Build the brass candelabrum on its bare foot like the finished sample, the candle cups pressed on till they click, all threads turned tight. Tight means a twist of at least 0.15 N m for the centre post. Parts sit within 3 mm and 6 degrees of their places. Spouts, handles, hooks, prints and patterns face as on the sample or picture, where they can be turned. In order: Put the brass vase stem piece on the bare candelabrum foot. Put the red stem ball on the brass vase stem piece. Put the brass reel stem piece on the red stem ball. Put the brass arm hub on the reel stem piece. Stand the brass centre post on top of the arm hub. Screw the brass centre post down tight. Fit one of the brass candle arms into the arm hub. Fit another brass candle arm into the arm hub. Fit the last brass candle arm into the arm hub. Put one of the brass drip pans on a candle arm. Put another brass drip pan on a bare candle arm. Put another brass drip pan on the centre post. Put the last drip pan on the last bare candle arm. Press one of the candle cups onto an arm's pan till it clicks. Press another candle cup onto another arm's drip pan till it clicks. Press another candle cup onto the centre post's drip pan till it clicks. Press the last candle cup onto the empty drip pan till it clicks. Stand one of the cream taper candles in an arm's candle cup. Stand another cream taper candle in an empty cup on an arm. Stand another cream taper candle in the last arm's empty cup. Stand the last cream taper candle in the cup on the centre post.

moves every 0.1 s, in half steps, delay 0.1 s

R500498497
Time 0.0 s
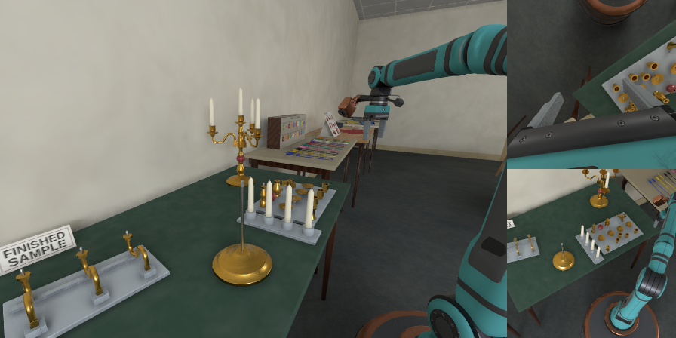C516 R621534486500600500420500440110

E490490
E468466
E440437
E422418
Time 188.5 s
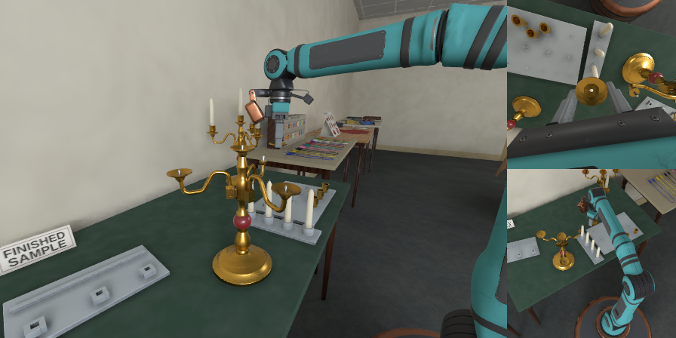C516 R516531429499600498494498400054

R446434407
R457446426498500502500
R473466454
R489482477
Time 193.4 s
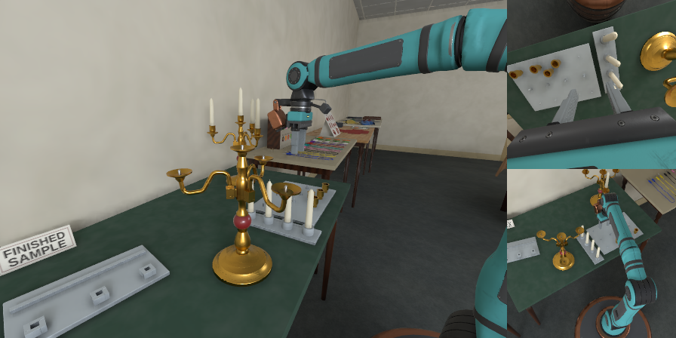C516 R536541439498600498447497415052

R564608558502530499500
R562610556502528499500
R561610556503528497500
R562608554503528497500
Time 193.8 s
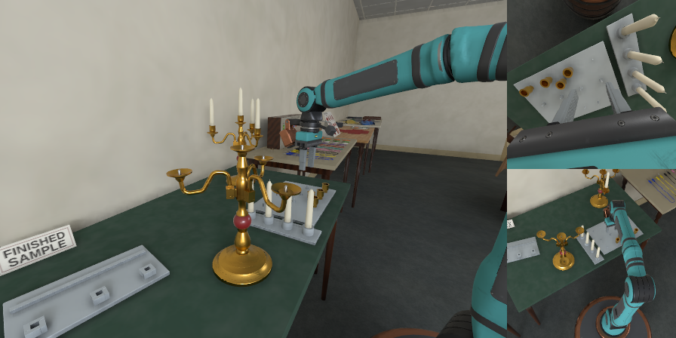C516 R547558449499600499433498426052

R561604552503526497500
R552590544501522499500
R541568536501518498500
R525542520
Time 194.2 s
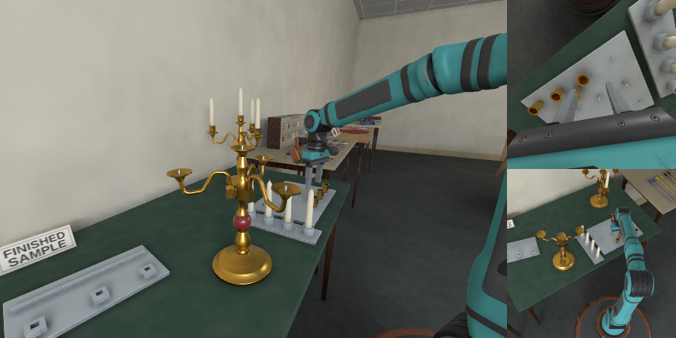C516 R557576458500600500423499436052

R513518510
hold
hold
hold
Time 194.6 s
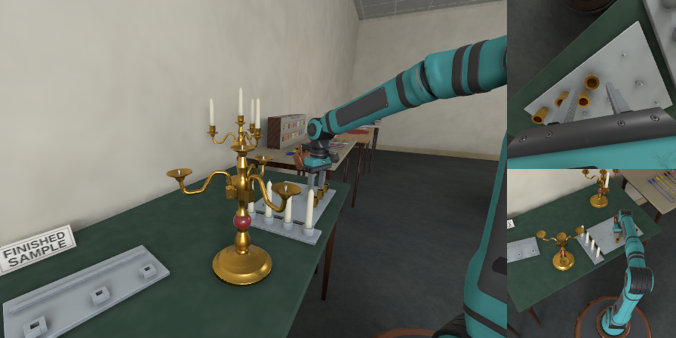C516 R560581461500600500420500440052

hold
hold
R500498497
hold
hold
R500498497
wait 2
R498520499
R498540499
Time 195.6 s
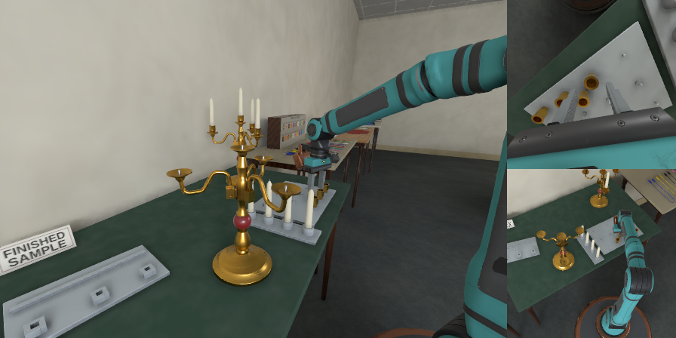C516 R560581461500600500420500440052

R498560499
R500562500
R501554498
R501542498
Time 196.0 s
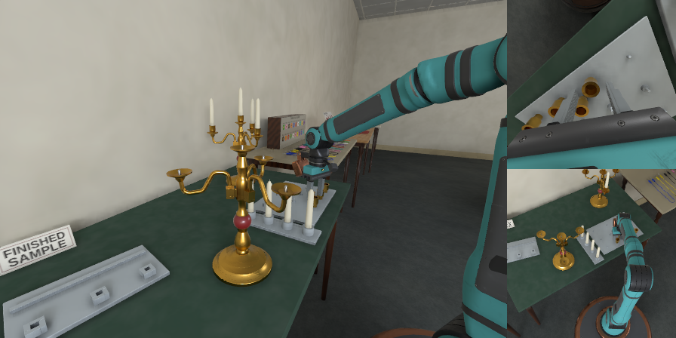C516 R559590461500600500420500440052

R501524498
hold
hold
hold
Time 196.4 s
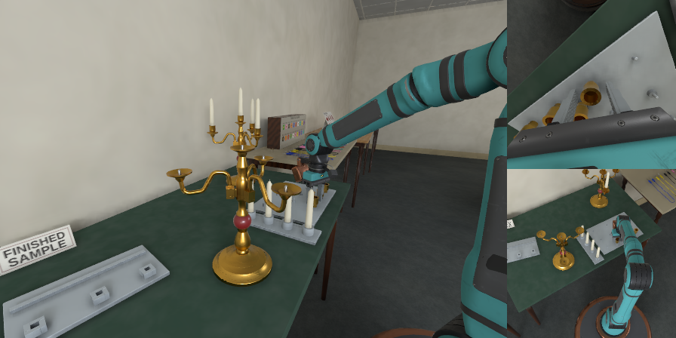C516 R559595461500600500420500440052

R501498498500500500460
R501498498500500500460
R501498498500500500460
R500498497500500500468
hold
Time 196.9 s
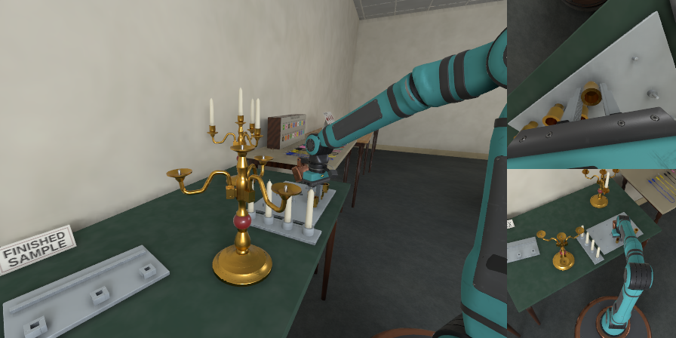C516 R559595461500600500420500440032

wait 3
R501474498
R497448498
R483424490
R463412480
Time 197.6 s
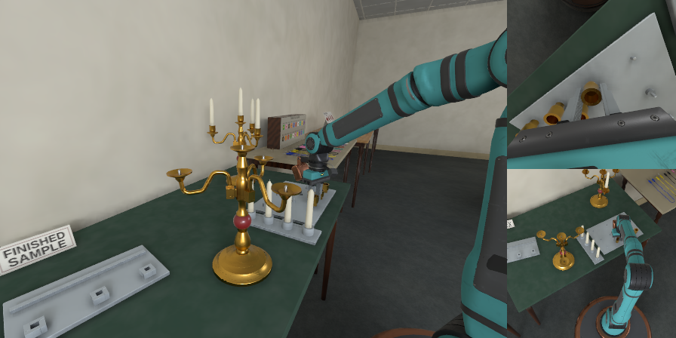C516 R559592461500600500420500440031

R438408469
R422406461
R411404456
R408402453500500500500
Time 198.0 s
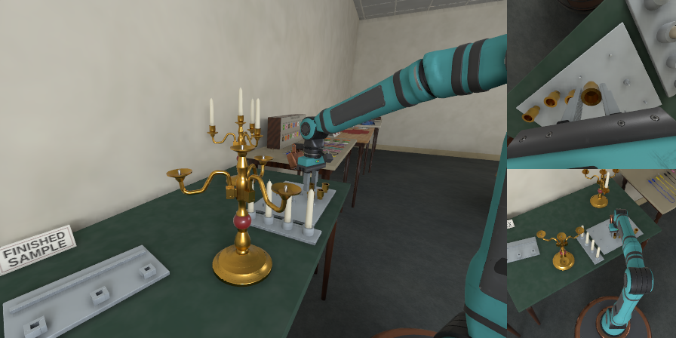C516 R551578457500600500420500440031

R408402453
R408402453
R408402453
R408404453498500499500
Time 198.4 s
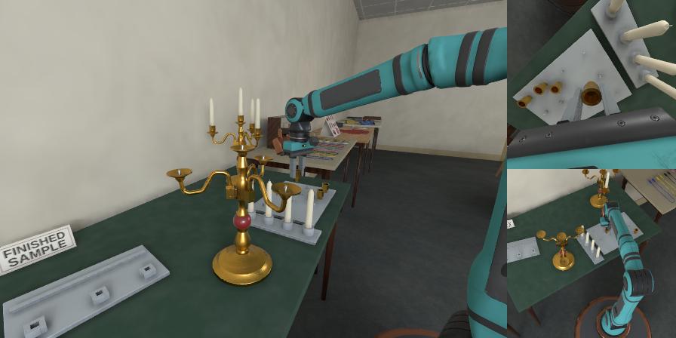C516 R536562450501600500420501440031

R408404453
R406404452
R407404450500500500500
R408406446
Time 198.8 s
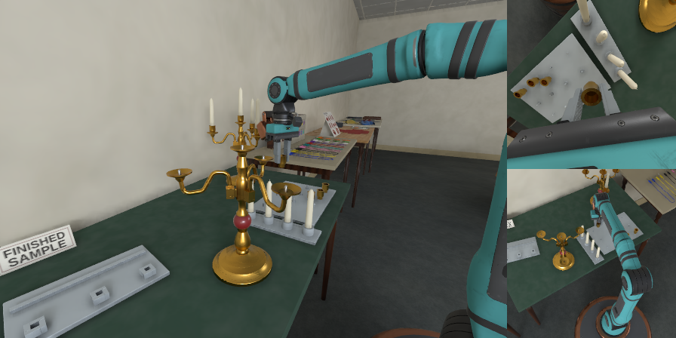C516 R521547442502600500420501440031

R407412440
R405420434
R405430424498500499500
R405438416
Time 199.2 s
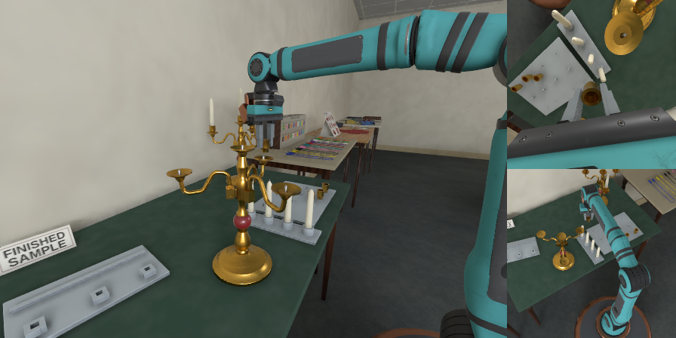C516 R505533433502600500420502440031

R407450408
R409460402500500500500
R414470395
R416480392500500500500
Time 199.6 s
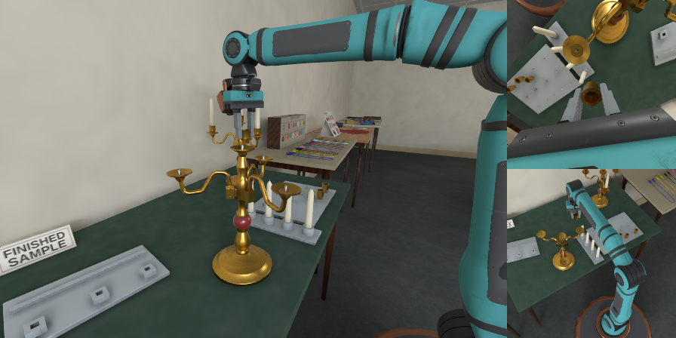C516 R490524419503600500420502440031

R418488389
R421494386498500499500
R422496384
R422498384
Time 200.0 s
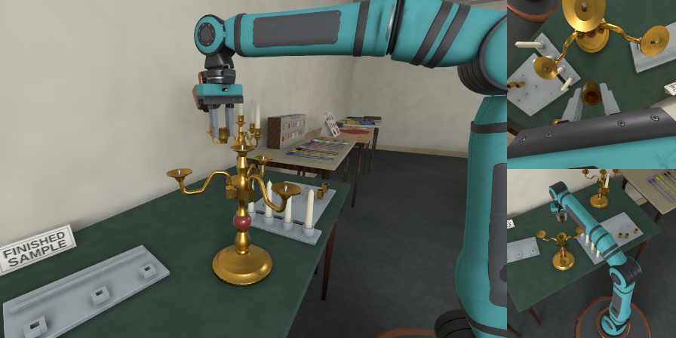C516 R476522401503600501420503440031

R421500386498502499500
R424498388
R435498404
R450496423500500500500
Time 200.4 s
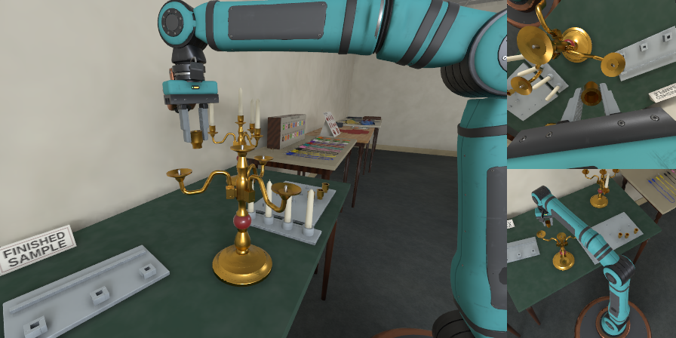C516 R462522382504600500420504440031

R472496454
R487496478
hold
hold
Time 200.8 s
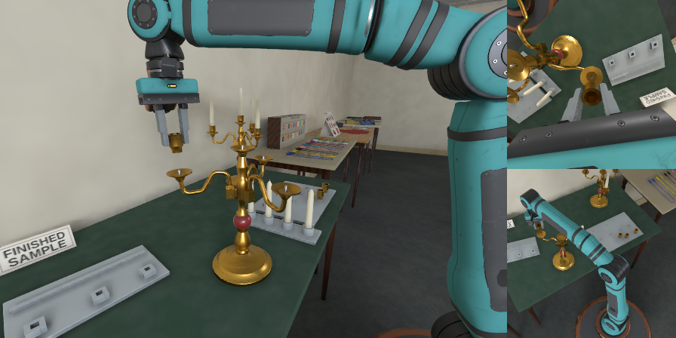C516 R456522372505600501420504440031

hold
hold
hold
R504496501
R506496502
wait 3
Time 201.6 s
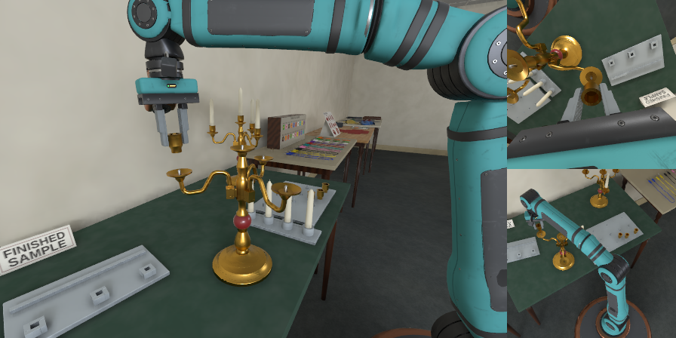C516 R456522373505600500420504440031

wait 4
R504520498499500502500
R507544498496500502500
R507556498
R506550499
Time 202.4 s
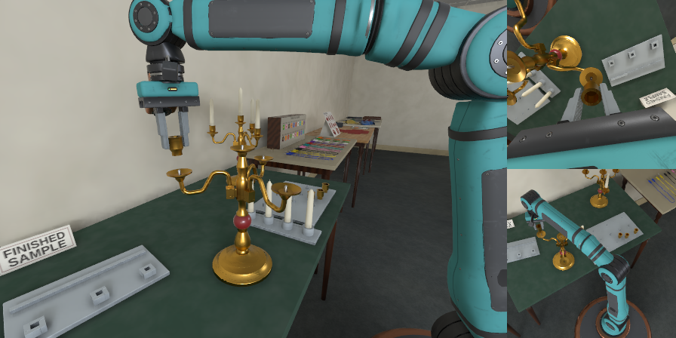C516 R456525372504600500420503440031

R504538498
R503530500
R503524500501500498500
R501522498501500496500
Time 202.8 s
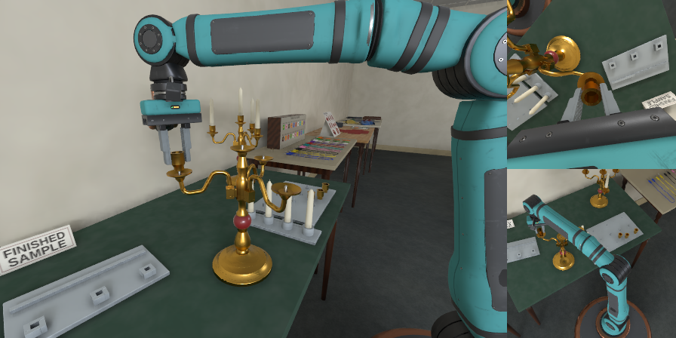C516 R456532372504600499420502440032

R500526500500500493500
R500528500502500491500
R500530500502500491500
R500532500502500491500
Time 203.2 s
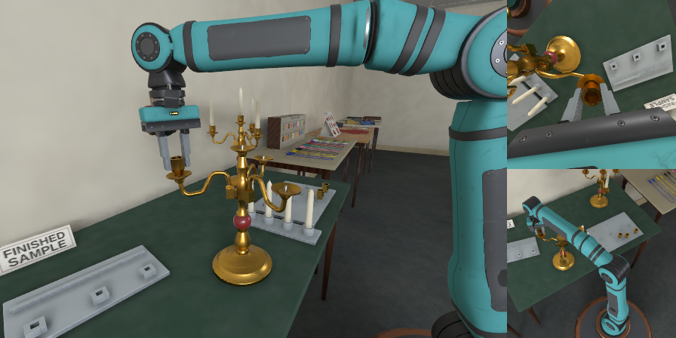C516 R456535372506600499420504440031

R500530500
hold
hold
R504508501499500504500
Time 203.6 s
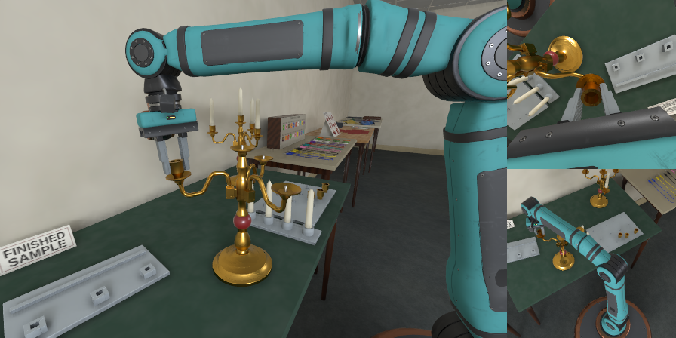C516 R455537372510600500420508440031

R507498500500500507500
R509490502499500512500
R510486500499500512519
R507486500
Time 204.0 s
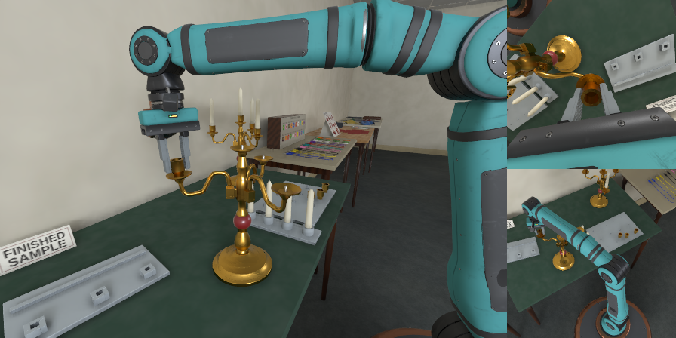C516 R456536372506600499420505440032

hold
R504492498499500502500
hold
hold
hold
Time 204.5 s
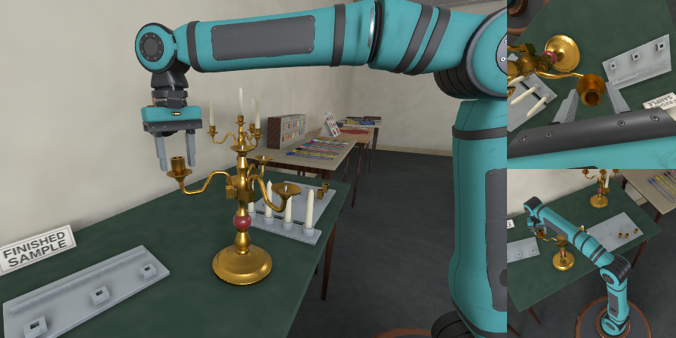C516 R456535372503600499420502440050

hold
R502468501
R502438504
R512412521500496500500
R525412544500492500500
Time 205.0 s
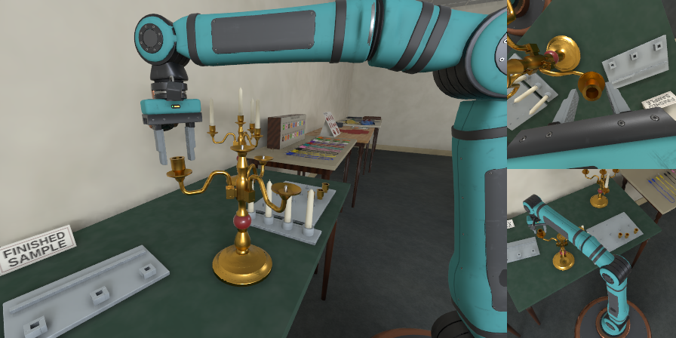C516 R456530373503600499420502440050

R546444575500486500500
R561482598502480501500
R572512612502478501500
R578522616502476501500
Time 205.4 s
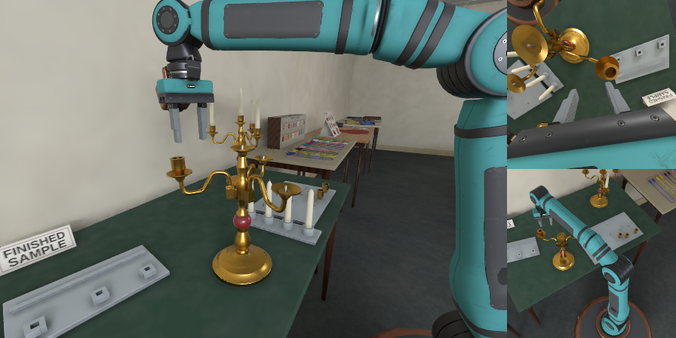C516 R463522385503600499425502434050

R576524618501476501500
R578526618500476500500
R578526619501478501500
R578526618501478501500
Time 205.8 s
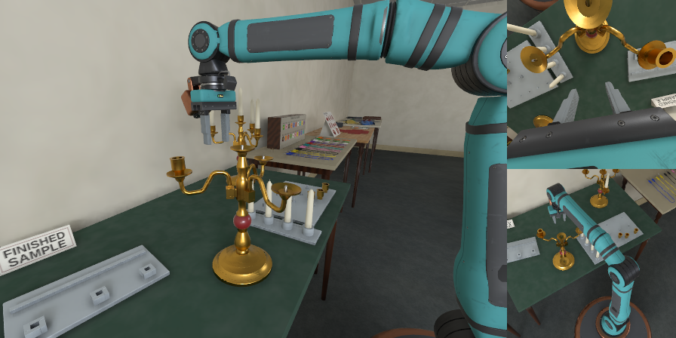C516 R475526404503600499435501424050

R581530615501476502500
R582532611501476502500
R587538608500476500500
R589542602500478500500
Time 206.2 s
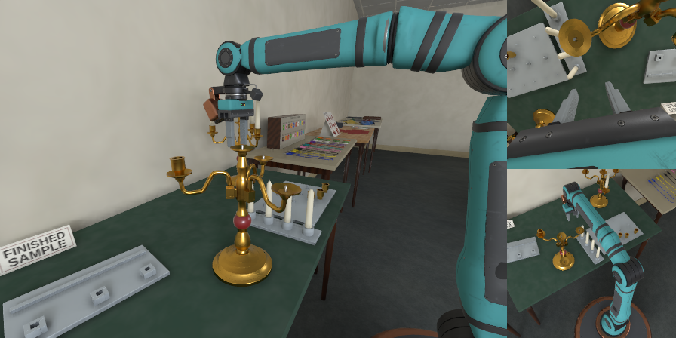C516 R488532423502600499445501416050

R594550596500478500500
R595554590503478501500
R599560585503478501500
R600564577503478501500
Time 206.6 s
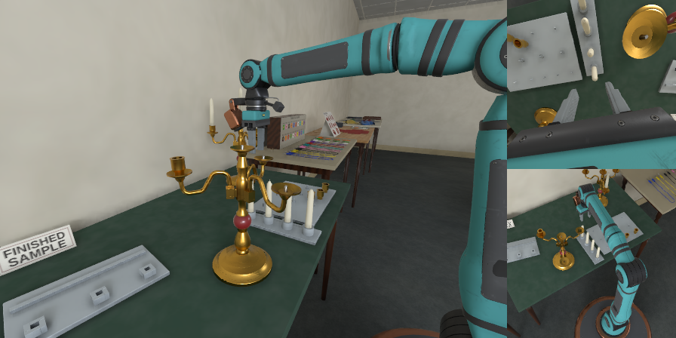C516 R503540438501600500456500410050

R602568571500478500500
R603570567500480500500
R605572564500480500500
R605572562500480500500
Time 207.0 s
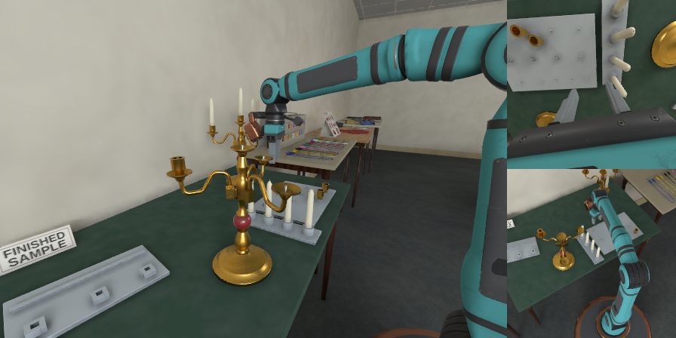C516 R519551451501600500467500406050

R604574560503480501500
R603574559502480499500
R605574559502480499500
R605574559500480500500
